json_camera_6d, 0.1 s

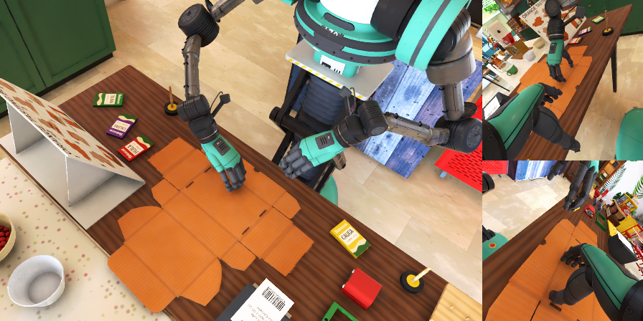R -40 35 1026, -8 60 80, 79 53 -32, 67, tips 15 6 124, 21 88 125, 4 88 125, -13 88 121, -28 90 109. L 168 3 979, -12 50 86, 97 -14 21, 96, tips 16 12 123, 21 -106 124, 4 -103 125, -13 -101 123, -28 -97 106. Base. Camera 1750, 6 -60 -80
{"right": {"position": [-0.040, 0.035, 1.026], "rotation": [0.613, -0.603, 0.511, 0.786, 0.529, -0.319], "gripper": 0.067, "thumb": [0.015, 0.006, 0.124], "index": [0.021, 0.088, 0.125], "middle": [0.004, 0.088, 0.125], "ring": [-0.013, 0.088, 0.121], "little": [-0.028, 0.090, 0.109]}, "left": {"position": [0.168, 0.003, 0.979], "rotation": [-0.222, -0.857, 0.464, 0.968, -0.136, 0.212], "gripper": 0.096, "thumb": [0.016, 0.012, 0.123], "index": [0.021, -0.106, 0.124], "middle": [0.004, -0.103, 0.125], "ring": [-0.013, -0.101, 0.123], "little": [-0.028, -0.097, 0.106]}, "base": [0.000, 0.000, 0.000]}

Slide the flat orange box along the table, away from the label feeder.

{"right": {"position": [-0.040, 0.035, 1.034], "rotation": [0.614, -0.613, 0.497, 0.784, 0.545, -0.298], "gripper": 0.065, "thumb": [0.015, 0.008, 0.124], "index": [0.021, 0.086, 0.125], "middle": [0.005, 0.086, 0.126], "ring": [-0.013, 0.086, 0.121], "little": [-0.028, 0.088, 0.109]}, "left": {"position": [0.167, 0.005, 0.977], "rotation": [-0.230, -0.856, 0.463, 0.966, -0.143, 0.217], "gripper": 0.096, "thumb": [0.015, 0.008, 0.125], "index": [0.021, -0.104, 0.125], "middle": [0.004, -0.101, 0.126], "ring": [-0.013, -0.102, 0.122], "little": [-0.028, -0.101, 0.104]}, "base": [0.000, 0.000, 0.000]}
